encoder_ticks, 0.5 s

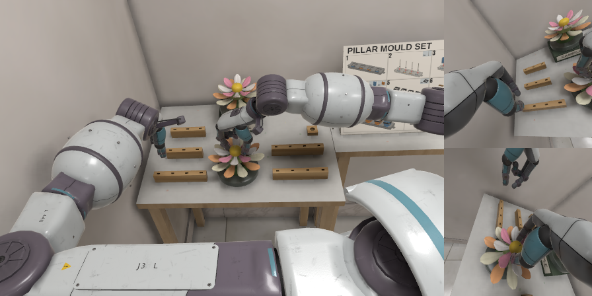R joints 76 9 -72 92 44 -69 28, 657 262 115, 0 0 -100, 66 76 0, 22, tips 22 28 153, 23 85 155, 9 56 78. L joints 108 78 -104 106 -115 47 -141, 683 480 170, 0 0 -100, -100 0 0, 5, tips 21 -40 153, 24 -76 155, 8 -55 93. Torso joints 526. Base. Camera -100 410 928, 68 -10 -72, -25 -96 -11
2916,2152,1226,3100,2546,1265,2364,22,22,28,153,23,85,155,9,56,78,3280,2939,861,3254,736,2581,441,5,21,-40,153,24,-76,155,8,-55,93,526,0,0,2048

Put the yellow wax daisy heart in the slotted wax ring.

2951,2164,1245,3146,2577,1219,2382,22,22,29,153,23,87,155,9,55,86,3281,2939,862,3255,735,2582,441,5,21,-40,153,24,-75,155,8,-54,93,526,0,0,2048
